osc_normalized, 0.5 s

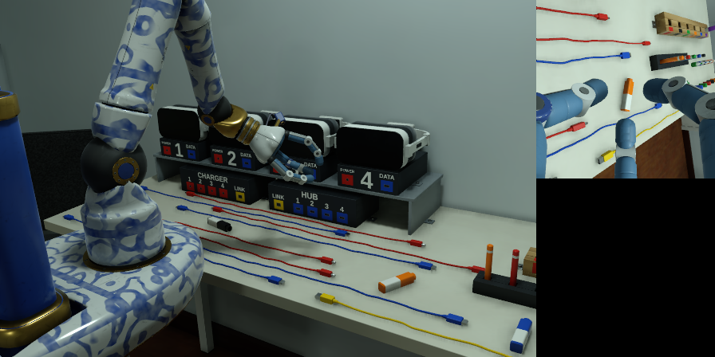R 475 -143 219, 42 -70 -57, -59 -69 42, 34, tips 0 -25 147, 21 12 147, -22 13 147. Base. Camera -520 -771 612, 75 57 -33, 58 -81 -6

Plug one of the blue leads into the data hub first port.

[-0.162, 0.164, -0.433, -0.002, -0.003, -0.237, 0.52, 0.000, 0.000, 0.000, 0.000, 0.000, 0.000, 0.000, 0.000, 0.000, 0.000, 0.000, 0.000]
